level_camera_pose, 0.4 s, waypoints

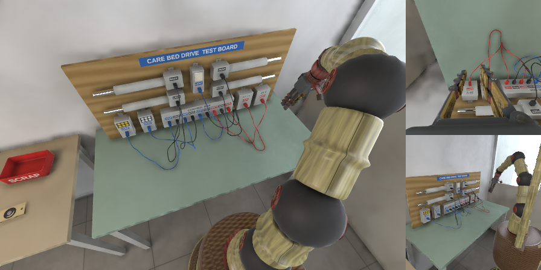R 424 592 658, -8 96 26, -95 0 -32, 36. Base. Head -19 52. Camera 1652, 0 79 61, 100 0 0
R606648415492596526405500468036 B500500500 E500500

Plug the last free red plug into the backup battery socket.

R604639392492596525405500468080
